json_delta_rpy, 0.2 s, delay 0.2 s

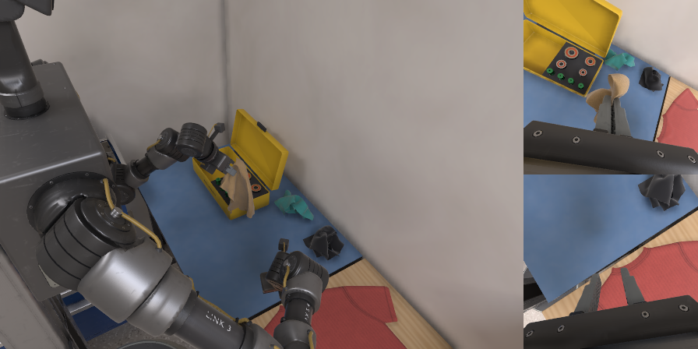R 475 -192 143, 24 35 -91, 93 -36 11, 33. L 503 151 300, 58 5 -81, 22 -97 10, 2. Base. Camera 88 -672 1072, 41 64 -65, 85 -52 3

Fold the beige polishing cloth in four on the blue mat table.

{"left": {"grip": 0.00}}
